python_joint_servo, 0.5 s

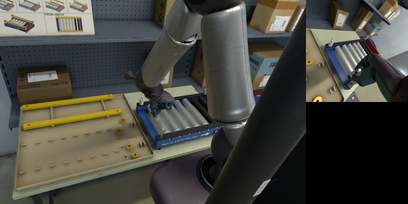R joints -45 25 -27 127 128 -36 -54, 424 16 166, 2 -3 -100, 49 -87 3, 5, tips 15 33 124, 16 60 125, 7 45 63, -10 43 56, -22 41 51. Torso joints 663. Base. Camera -157 358 710, 71 -38 -59, -39 -91 13
arm.servo_j([-0.782, 0.434, -0.467, 2.216, 2.237, -0.621, -0.950])
arm.gripper.move(0.005)
arm.move_thumb(0.015, 0.033, 0.124)
arm.move_index(0.016, 0.060, 0.125)
arm.move_middle(0.007, 0.045, 0.063)
arm.move_ring(-0.010, 0.043, 0.056)
arm.move_little(-0.022, 0.041, 0.051)
torso.move(0.663)
base.move(0.000, 0.000, 0.000)

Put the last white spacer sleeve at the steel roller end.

arm.servo_j([-0.865, 0.361, -0.516, 2.356, 2.168, -0.609, -0.850])
arm.gripper.move(0.000)
arm.move_thumb(0.016, 0.041, 0.122)
arm.move_index(0.016, 0.052, 0.122)
arm.move_middle(0.007, 0.044, 0.063)
arm.move_ring(-0.011, 0.043, 0.056)
arm.move_little(-0.022, 0.042, 0.050)
